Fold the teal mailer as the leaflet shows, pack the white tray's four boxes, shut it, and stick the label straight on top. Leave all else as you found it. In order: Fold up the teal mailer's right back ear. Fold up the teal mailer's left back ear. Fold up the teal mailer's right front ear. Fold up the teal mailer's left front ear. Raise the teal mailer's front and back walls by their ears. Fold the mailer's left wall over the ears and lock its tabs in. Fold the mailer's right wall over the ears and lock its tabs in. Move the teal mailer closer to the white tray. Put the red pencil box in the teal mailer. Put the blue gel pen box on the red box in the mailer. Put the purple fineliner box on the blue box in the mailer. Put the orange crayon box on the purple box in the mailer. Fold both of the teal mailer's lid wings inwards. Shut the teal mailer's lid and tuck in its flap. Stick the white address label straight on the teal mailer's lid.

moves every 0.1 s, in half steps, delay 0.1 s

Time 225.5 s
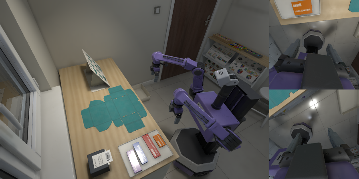C543 R550705505500600500485500599094e629661479 L573709399500600500485500599094e627676339

hold
R500498500 L500498500
R500492500e500492500 L500492500e500492500
R500482500e500482500 L500482500e500482500
R500470500e500468500 L500470500e500470500
R500460500e500460500 L502460499e499460498
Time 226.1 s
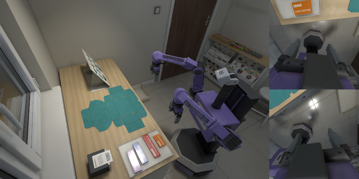C543 R550703505500600500485500599094e629659479 L573707399500600500485500599094e627674339

R500450500e500452500 L500450500e500452500
R500442500e500448500 L500442500e501446502
R500438500e501446502 L500436500e502442506
R500438500e501446502 L500438500e501444504
